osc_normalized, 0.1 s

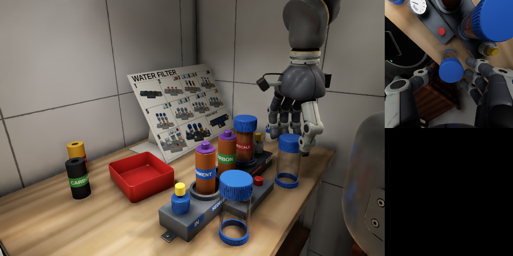R 487 -90 851, 3 -2 -100, 97 -23 3, 74, tips 0 -50 175, 30 46 178, 0 47 178, -30 40 177. Camera 41 310 1081, 90 -28 -34, -31 -95 -3

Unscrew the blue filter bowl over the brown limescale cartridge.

[0.000, 0.000, 0.021, 0.000, 0.000, 0.000, 0.10, 0.000, 0.000, 0.000, 0.000, 0.000, 0.000, 0.000, 0.000, 0.000, 0.000, -0.013, 0.001]
